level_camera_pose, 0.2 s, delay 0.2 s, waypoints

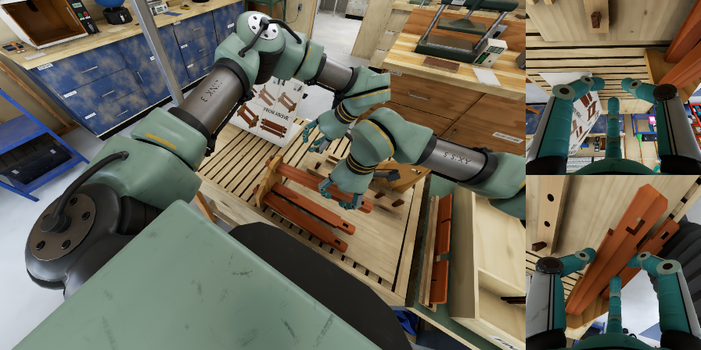R 215 453 256, 4 100 6, -59 7 -81, 41, tips 0 -35 147, 20 16 145, -20 15 144. L 170 442 456, -34 92 21, -11 19 -98, 27, tips 0 21 146, 19 -11 147, -19 -11 147. Base. Camera 612, 0 81 59, 100 0 0
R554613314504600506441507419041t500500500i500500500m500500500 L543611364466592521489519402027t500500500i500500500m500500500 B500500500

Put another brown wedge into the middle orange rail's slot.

R554613314504600506441507419026t500514496i500490498m499492499 L554628364458586529487526404027t500499500
